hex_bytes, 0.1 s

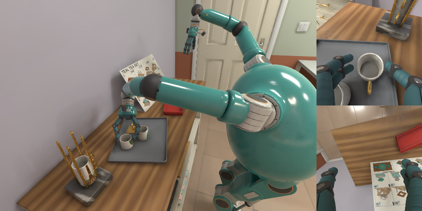R 210 260 1145, -12 99 7, -50 0 -87, 126, tips 0 -75 146, 12 74 147, -12 74 147. L -179 507 562, -4 67 -74, -100 1 6, 64, tips 0 41 146, 12 -40 147, -12 -40 147. Base. Camera 574, -3 53 85, 100 5 0

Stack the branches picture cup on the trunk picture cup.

8008008008008008000008008008008008008008008008007BC7FE8368008008007C4800800800800800800800800800800800800
